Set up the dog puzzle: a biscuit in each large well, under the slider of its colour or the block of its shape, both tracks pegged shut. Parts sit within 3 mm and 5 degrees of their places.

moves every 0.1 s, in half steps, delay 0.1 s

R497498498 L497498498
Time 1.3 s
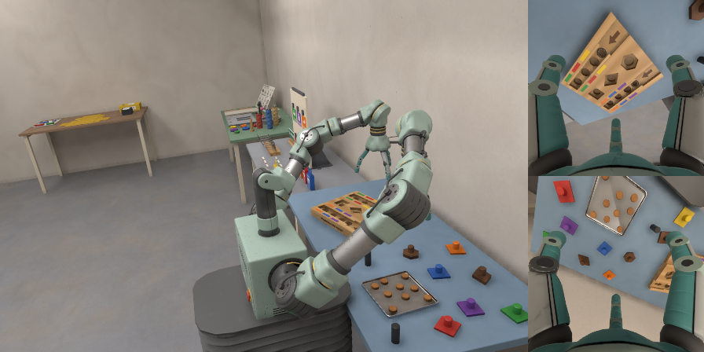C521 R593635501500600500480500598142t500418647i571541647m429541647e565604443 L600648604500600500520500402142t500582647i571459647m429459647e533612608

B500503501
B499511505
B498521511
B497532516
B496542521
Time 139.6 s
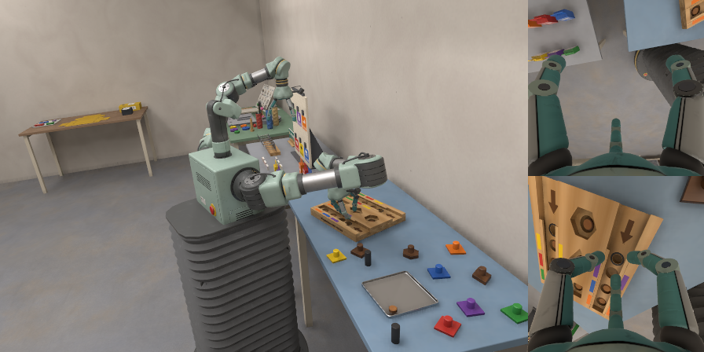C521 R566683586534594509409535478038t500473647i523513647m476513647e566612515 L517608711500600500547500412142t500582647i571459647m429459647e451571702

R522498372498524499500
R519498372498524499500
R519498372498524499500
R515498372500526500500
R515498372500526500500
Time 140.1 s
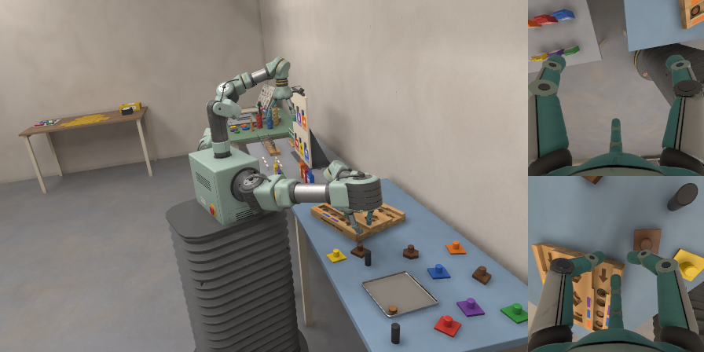C521 R572683554535594502407535497038t500473647i523513647m476513647e549618481 L517608711500600500547500412142t500582647i571459647m429459647e451571702

R512496372500526500500
R509498372497524500500
R505498371497524500500
R502498372498524499500
R502496372498524499500e401556445
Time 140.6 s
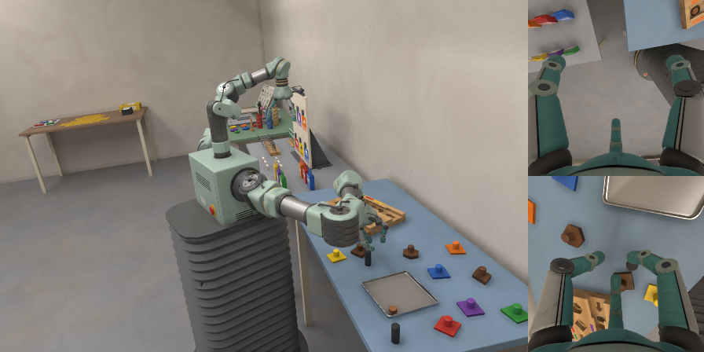C521 R575684527534594495407535513038t500473647i523513647m476513647e531627463 L517608711500600500547500412142t500582647i571459647m429459647e451571702

R499496372498524499500e405554456
R496496372500524500500e411552468
R494498373500526500500
R491500373498526499500
R490508375497524500500
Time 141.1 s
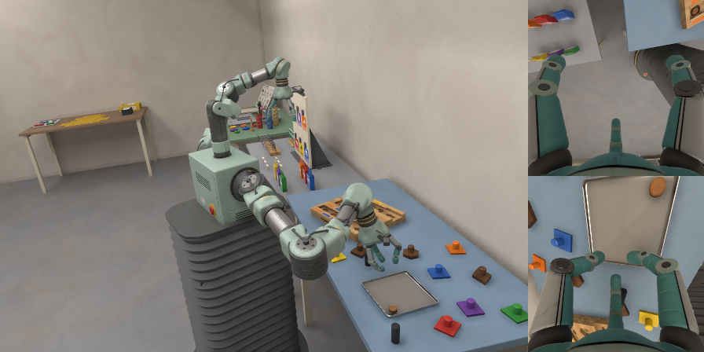C521 R575683497533594490412535531038t500473647i523513647m476513647e508640453 L518608711500600500547500412142t500582647i571459647m429459647e451571702

R487522378497524500500
R487538388498524499500
R489554417498526499500e459508493
R493560451498524499500e481494495
R496542479
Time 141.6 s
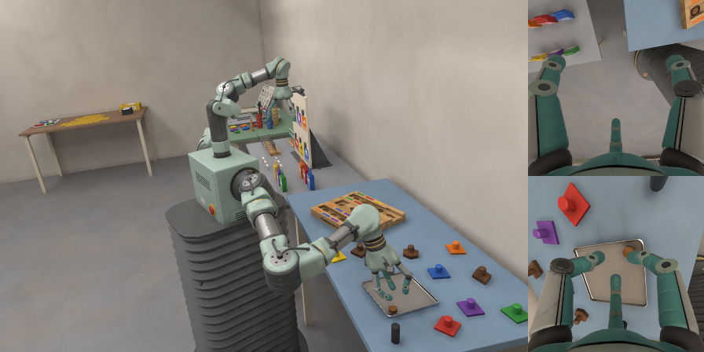C521 R572692469530594482420535549038t500473647i523513647m476513647e492644449 L517608711500600500547500412142t500582647i571459647m429459647e451571702

hold
R497500500500502500500
hold
hold
hold
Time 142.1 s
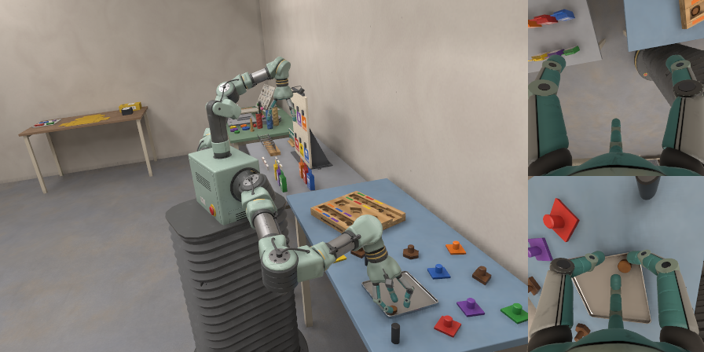C521 R572696468529594480423535553038t500473647i523513647m476513647e491643449 L517608711500600500547500412142t500582647i571459647m429459647e451571702

hold
R498496503
R498496506
hold
hold
R497496500
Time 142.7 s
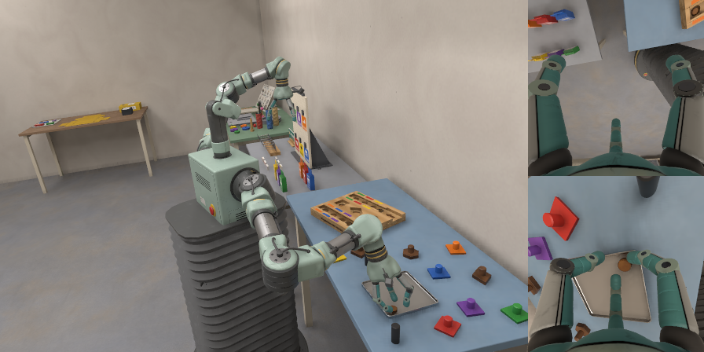C521 R572696468529594480423535553038t500473647i523513647m476513647e492643449 L518608711500600500547500412142t500582647i571459647m429459647e451571702

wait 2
R498498509
R499502517
R500508516
R501510508
R499508502
R499502502
